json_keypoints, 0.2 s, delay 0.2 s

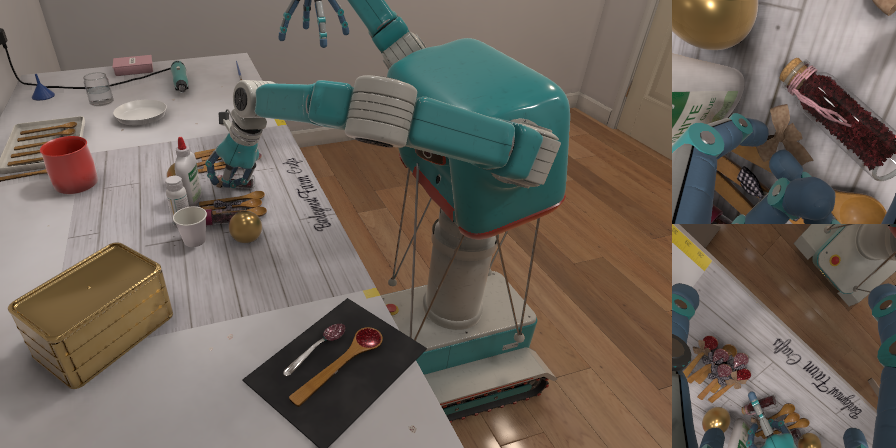R 351 -180 270, 0 0 -100, 0 100 0, 126, tips 0 -73 123, 72 0 123, 0 72 123, -72 0 123. L 599 2 30, 35 -20 -91, -49 -87 1, 73, tips 0 104 101, 23 0 123, 0 17 79, 3 0 115. Camera 656 960 599, -24 -78 -58, -95 30 0
{"right": {"points": [351.2, -180.5, 389.8, 351.4, -253.3, 269.6, 351.4, -107.2, 269.9], "thumb": [0.0, -72.6, 123.2], "index": [72.4, 0.0, 123.3], "middle": [0.0, 72.4, 123.3], "ring": [-72.4, 0.0, 123.3]}, "left": {"points": [556.7, 26.2, 139.8, 576.4, -38.8, 30.6, 621.5, 42.3, 29.9], "thumb": [0.0, 103.5, 100.8], "index": [22.7, 0.0, 123.3], "middle": [0.0, 17.3, 79.2], "ring": [2.5, 0.0, 115.2]}}

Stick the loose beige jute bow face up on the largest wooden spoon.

{"right": {"points": [351.9, -180.5, 389.4, 352.0, -253.4, 269.3, 351.9, -107.3, 269.6]}, "left": {"points": [553.1, 28.7, 149.3, 573.0, -35.8, 40.0, 617.5, 44.2, 39.2], "thumb": [0.0, 103.2, 101.2], "index": [22.0, 0.0, 123.1], "middle": [0.0, 17.2, 79.2], "ring": [5.7, 0.0, 114.1]}}
